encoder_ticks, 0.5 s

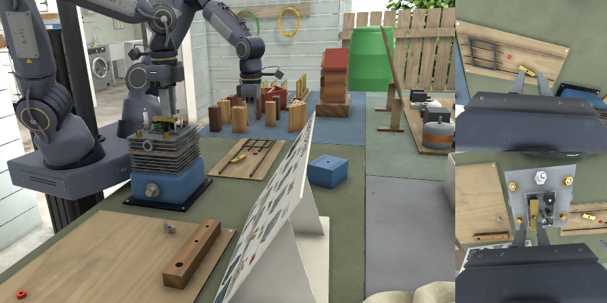R joints -24 18 14 109 -22 68 40, 348 -57 243, 0 0 -100, -15 99 0, 21. L joints 12 25 15 105 -32 56 -143, 443 244 149, 0 0 -100, 28 -96 0, 26. Torso joints 524. Base. Camera 926 -806 462, -45 82 -34, 88 47 -5
1777,2251,2207,3292,1798,2819,2501,21,2188,2331,2217,3239,1683,2688,420,26,524,0,0,2048

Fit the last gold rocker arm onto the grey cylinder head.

1935,2202,2138,3290,1785,2797,2241,24,2167,2335,2155,3298,1680,2609,657,26,524,0,0,2048
